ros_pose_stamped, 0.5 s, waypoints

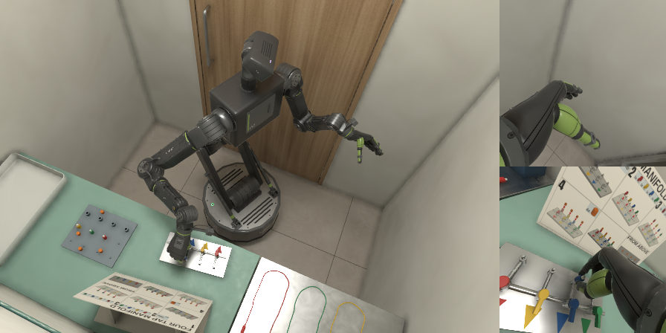R 292 -590 61, 1 1 -100, 42 -91 0, 1, tips 15 35 124, 16 59 125, 7 44 64, -10 41 57, -22 41 52. L 521 279 183, 82 -30 -49, -29 -95 9, 96, tips 15 12 123, 21 -106 124, 4 -106 125, -13 -107 122, -28 -104 102. Base. Camera 756 -723 1542, -35 36 -86, 68 73 3
right_pose: {position: {x: 0.2923, y: -0.5896, z: 0.0613}, orientation: {x: -0.977, y: -0.212, z: -0.006, w: 0.002}}
right_gripper: {position: 0.0010}
right_thumb: {thumb_x: 0.0149, thumb_y: 0.0354, thumb_z: 0.1241}
right_index: {index_x: 0.0158, index_y: 0.0586, index_z: 0.1249}
right_middle: {middle_x: 0.0068, middle_y: 0.0442, middle_z: 0.0637}
right_ring: {ring_x: -0.0097, ring_y: 0.0413, ring_z: 0.0568}
right_little: {little_x: -0.0215, little_y: 0.0408, little_z: 0.0515}
left_pose: {position: {x: 0.5214, y: 0.2785, z: 0.1835}, orientation: {x: 0.858, y: -0.104, z: 0.490, w: 0.113}}
left_gripper: {position: 0.0960}
left_thumb: {thumb_x: 0.0150, thumb_y: 0.0120, thumb_z: 0.1231}
left_index: {index_x: 0.0211, index_y: -0.1057, index_z: 0.1242}
left_middle: {middle_x: 0.0040, middle_y: -0.1062, middle_z: 0.1253}
left_ring: {ring_x: -0.0126, ring_y: -0.1069, ring_z: 0.1215}
left_little: {little_x: -0.0282, little_y: -0.1044, little_z: 0.1022}
base: {forward: 0.0000, left: 0.0000, turn_left: 0.000}

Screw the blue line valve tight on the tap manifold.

right_pose: {position: {x: 0.2920, y: -0.5910, z: 0.0607}, orientation: {x: -0.995, y: 0.096, z: -0.001, w: 0.000}}
right_gripper: {position: 0.0000}
right_thumb: {thumb_x: 0.0180, thumb_y: 0.0512, thumb_z: 0.1180}
right_index: {index_x: 0.0181, index_y: 0.0441, index_z: 0.1197}
right_middle: {middle_x: 0.0068, middle_y: 0.0451, middle_z: 0.0626}
right_ring: {ring_x: -0.0107, ring_y: 0.0434, ring_z: 0.0556}
right_little: {little_x: -0.0212, little_y: 0.0408, little_z: 0.0516}
left_pose: {position: {x: 0.5226, y: 0.2782, z: 0.1830}, orientation: {x: 0.858, y: -0.104, z: 0.490, w: 0.113}}
